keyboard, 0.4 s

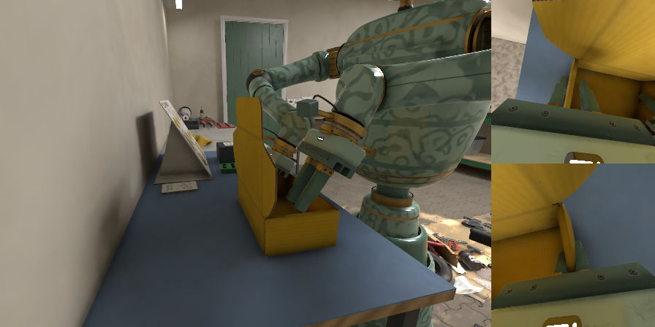R 33 253 622, -50 86 -11, -22 0 98, 9. L 89 172 386, -50 86 -9, -20 -2 98, 26. Base. Camera 278, 0 27 96, 100 1 0

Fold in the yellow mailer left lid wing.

R> x9 L> d3 r24 s51 i14 e7 l1 x17
